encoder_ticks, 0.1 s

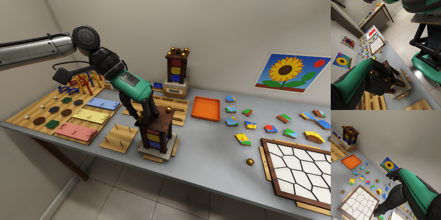R joints 128 80 -66 109 -87 105 -151, 409 -363 418, 1 0 -100, 100 -1 1, 96, tips 15 -12 123, 21 106 124, 4 106 125, -13 107 122, -28 104 102. L joints 116 62 -100 112 128 -68 -56, 421 134 178, 1 0 -100, 18 98 0, 12, tips 16 -34 124, 25 -63 126, 5 -60 124, -10 -43 56, -22 -42 51. Torso joints 206. Base. Head 9 33. Camera 163 14 459, 72 13 -68, 15 -99 -3
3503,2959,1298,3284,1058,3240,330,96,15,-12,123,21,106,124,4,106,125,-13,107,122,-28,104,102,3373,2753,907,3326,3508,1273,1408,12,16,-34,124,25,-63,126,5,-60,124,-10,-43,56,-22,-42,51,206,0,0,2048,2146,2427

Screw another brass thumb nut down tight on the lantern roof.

3502,2959,1298,3285,1059,3240,330,96,15,-12,123,21,106,124,4,106,125,-13,107,122,-28,104,102,3329,2623,939,3186,3583,1065,1098,1,14,-49,119,22,-49,121,6,-54,122,-10,-44,56,-21,-41,51,206,0,0,2048,2147,2426
